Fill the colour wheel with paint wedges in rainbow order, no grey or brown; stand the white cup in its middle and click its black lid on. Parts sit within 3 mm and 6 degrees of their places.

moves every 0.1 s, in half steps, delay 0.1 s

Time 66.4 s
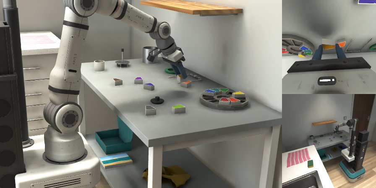C518 R550605642543587524450501587043e451522581

R562498452498460499500
R566498450498458499500
R577500445498454499500
R588500441498450499500
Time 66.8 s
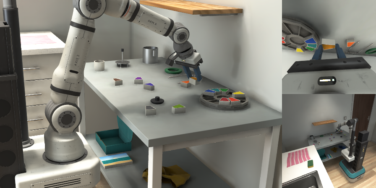C518 R561605633536587534430501571043e457524580

R599500440500448497500
R603500440501450498500
R604502443501454498500
R600502445498458499500
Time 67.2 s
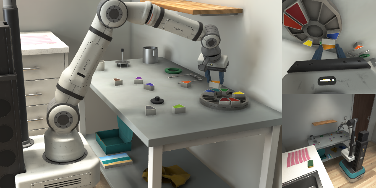C518 R584605619520587545408500539043e483534577

R586502453498466499500
R573504460500476497500
R556506470501484498500
R540508477501488498500
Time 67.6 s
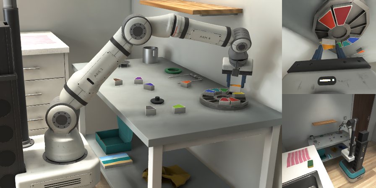C518 R599606610511587548402501521043e500547575

R520510490
R505512496
R500508500
R500508500
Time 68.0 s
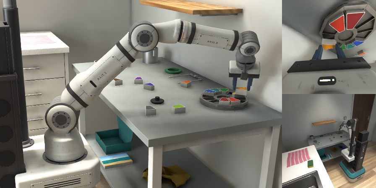C518 R602608608510587549402501518043e504550574

R500506500
hold
hold
R500500500
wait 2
R497500500
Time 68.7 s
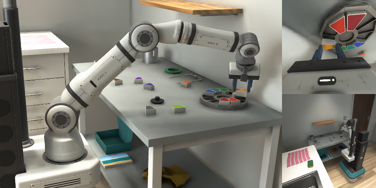C518 R602609608510587549402501518043e504550574

R497504500499500502500
R497506500
R500508500
R500510500
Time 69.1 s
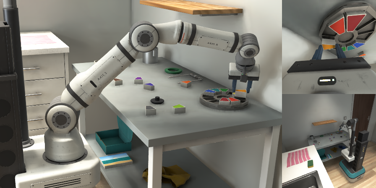C518 R601610609509587548402501518043e504550574

R500510500
R500510500
R498510499
R498510499
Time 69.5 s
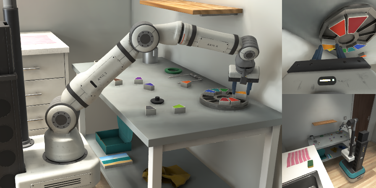C518 R602612609509587548402501518043e504550574

R500510500
R500510500
R500510500
R500508500
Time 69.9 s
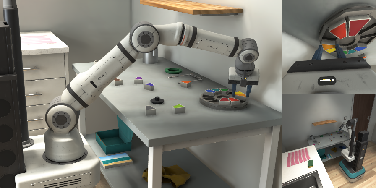C518 R602614609509587548402500518043e504551574

hold
hold
R500502500500500500516
hold
hold
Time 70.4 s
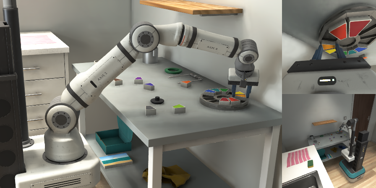C518 R602615609510587548402501518043e504551574

hold
hold
R498498499
R498496499
R500486500
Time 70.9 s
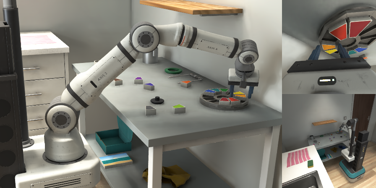C518 R602615609509587548402501518059e504551574

R497476500
R480472503497498498500
R460472507492494494500
R430478512484490491500
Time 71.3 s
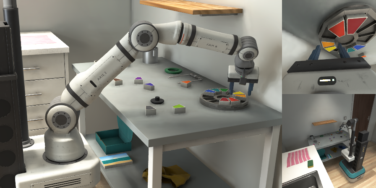C518 R600612609510587548402501517059e503549574

R405486516478486489500
R385492518471480485500
R377496519465476483500
R377500522461472483500
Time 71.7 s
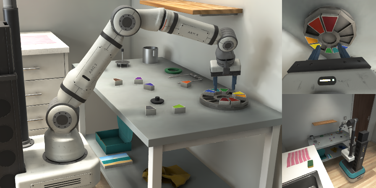C518 R579608612514593533401513504059e479532578

R381500528458470483500
R388500538457470484500
R396500551457470487500
R415502571454470490500
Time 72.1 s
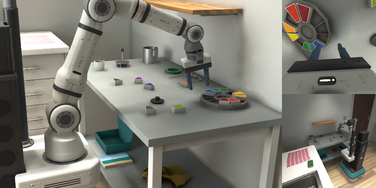C518 R558608618520597511404522482059e463525580

R441502591455470493500
R479504607456470494500
R510502613458472496500
R528504612461474498500
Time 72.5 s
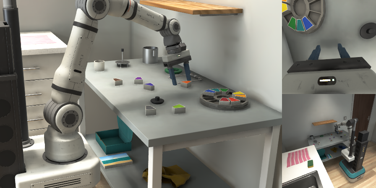C518 R546608635527595486412518455059e460526590

R533504605464478501500
R531504591472484501500
R526506578480488500500
R521506559487490500500
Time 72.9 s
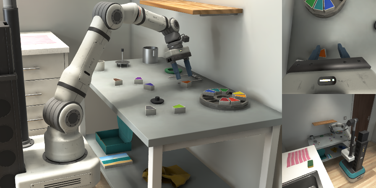C518 R553609659531588465421503439059e473541615

R517506541490492500500
R509508522
R502508507
hold
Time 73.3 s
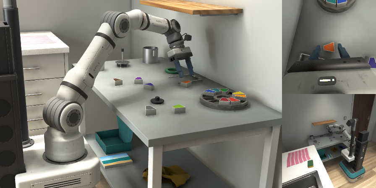C518 R556610666532586461424499435059e476547620

R501504498
hold
hold
hold
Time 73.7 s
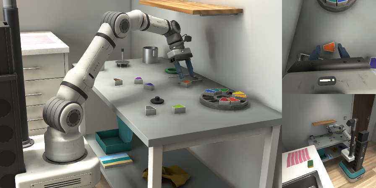C518 R556611666532586461424499435059e476546620

R500516500
R503532500
R503536500
R501524498500500500478
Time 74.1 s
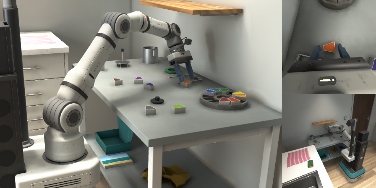C518 R556616666532586461424499435059e477547621

R500512500
R500506500
hold
hold
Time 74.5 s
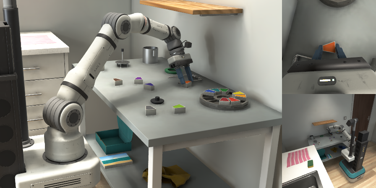C518 R556618666532586461424499435043e477548621

hold
R500500500500500500493
R500500500500500500504
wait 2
R495490494500506500500
R487482485502514501500
R470480470502528501500
R457488454500542500500
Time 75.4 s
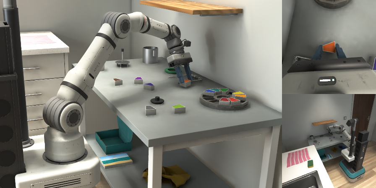C518 R554615663528587459418499443043e476546620

R445494443499558502500
R440496437499568502500
R437496437499576502500
R440496440499578502500
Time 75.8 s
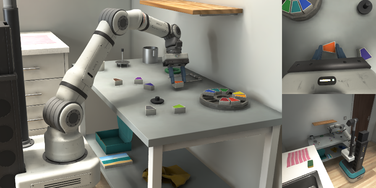C518 R543615653511587451402499478043e475543616

R446496442500580503500
R451496442500580503500
R456494442500580500500
R463494439500580500500
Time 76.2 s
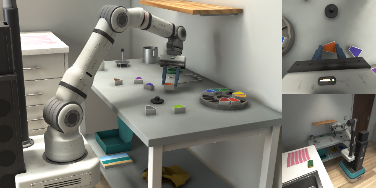C518 R531614639480587455408499540043e475538607

R474492438500580500500
R486490436500580503500
R501486436500580503500
R514484438500578500500
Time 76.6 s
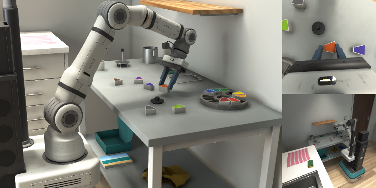C518 R527613628460587470439499579043e476535599

R530486445500578500500
R541486453500578500500
R552484459499578502500
R554484466500578500500
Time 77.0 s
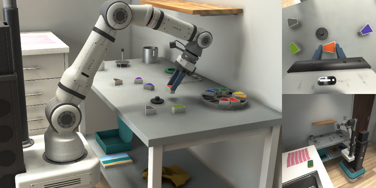C518 R535609616450587500497499600043e480534586

R556486470498578499500
R558486474498578499500
R561486476500580500500
R563486480500580500500
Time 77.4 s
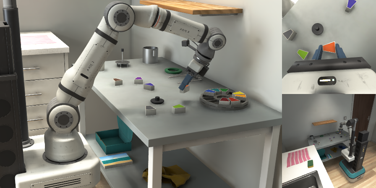C518 R545607611456587522545500589043e482534581

R565486481500578500500
R565488484500578500500
R567488485500580500500
R568486487500580500500
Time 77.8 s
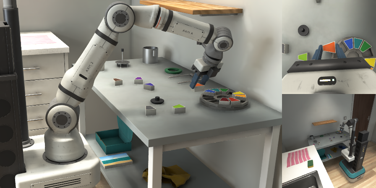C518 R558604607475587542586500551043e483534574

R572486487500578500500
R576486490500578500500
R578488489500580500500
R581488489500578500500
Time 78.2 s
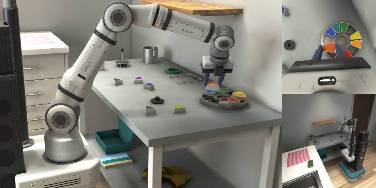C518 R574602605501587549600500498043e482533572

R583494490498574499500
R582500492498566499500
R573508493500554500500
R563516493500544500500
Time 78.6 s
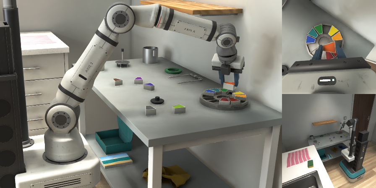C518 R592601602526587541584500446043e485535572

R545528494500530500500
R525532497498516499500
R510526497498506499500
R503518500500502500500
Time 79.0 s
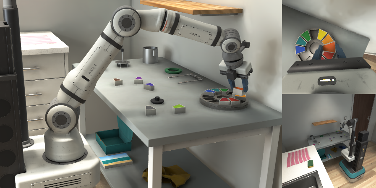C518 R599607601532588536576499435043e489537573

R497512500
R500510500
R500504500
R500502500
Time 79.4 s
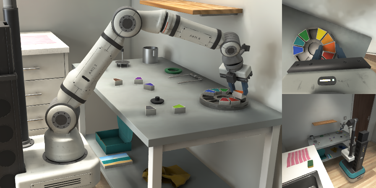C518 R599609601532588536576500434043e489538573

hold
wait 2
R500500500
R499504502
R499508502
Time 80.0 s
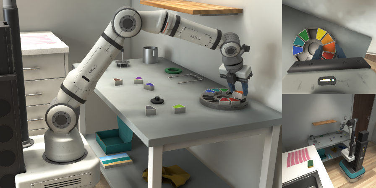C518 R598609601532588536576500435043e489538573

R498510499
R498510499
R498510499
R500510500
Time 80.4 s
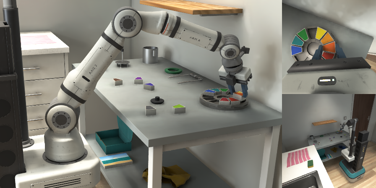C518 R598611601532587536576500435043e490538573

R500510500
R500510500
R500510500
R500510500
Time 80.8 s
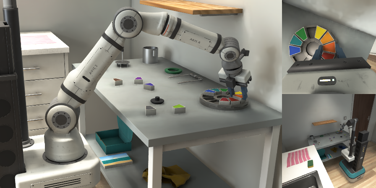C518 R598614601532588536576500435043e490538573

R498510499
R498508499
hold
hold
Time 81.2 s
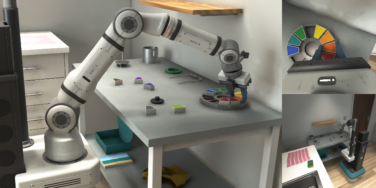C518 R598615601532587537576500435043e490539573

R500500500500500500516
hold
hold
R500500500
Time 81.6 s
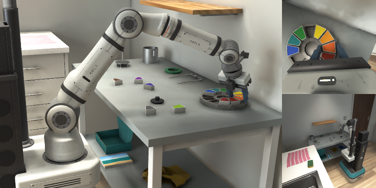C518 R598616601532587537576500435057e490539573

R500498500
R500488500
R496474502
R486460509
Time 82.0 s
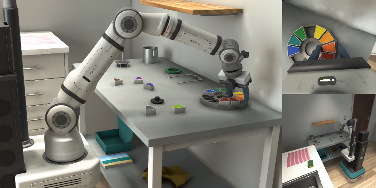C518 R598613601532587537576500435059e490538573

R470454520500498500500
R441458541497494500500
R412470559497490500500
R393482572497488500500
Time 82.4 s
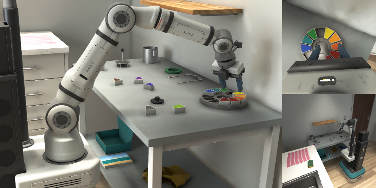C518 R590606607531588536577499437059e484534575

R386490574498486503500
R385496578498484503500
R387500580498482503500
R387500582496480502500
